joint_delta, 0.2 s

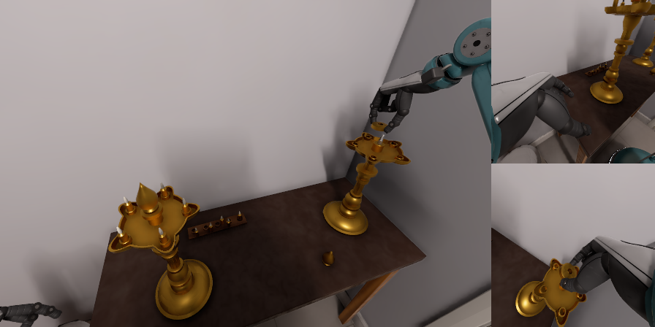R joints 55 62 -3 92 62 -99 8, 492 -501 408, 0 4 -100, 100 -7 0, 19, tips 15 24 124, 16 71 126, 6 45 63. L joints -16 53 13 107 101 -59 -9, 362 315 149, -18 -65 -74, -96 26 0, 48, tips 15 -4 125, 15 -90 126, 6 -44 74. Torso joints 323. Base. Head -18 38. Camera 145 -27 651, 75 -24 -62, -31 -95 0

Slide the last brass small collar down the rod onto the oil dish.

R493506499451482528472485t502514497i502485497m500500500 L500500500500500500500501t500500500i500500500m500500500 B500500500
